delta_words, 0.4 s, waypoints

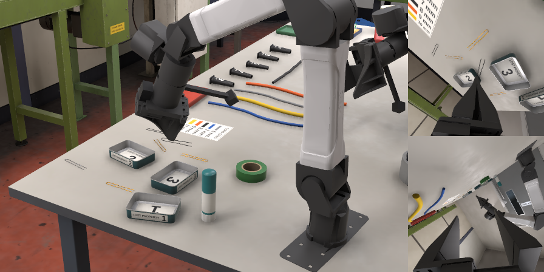R 333 467 1189, -83 27 -49, 39 -34 -85, 75. L -58 493 1014, -32 91 27, 8 31 -95, 0. Camera 1413, 0 44 90, 100 -1 0

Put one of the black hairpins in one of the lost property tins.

R right 0 L left 27 down 13 near 133 tipnear 15 cw 15 tipright 7
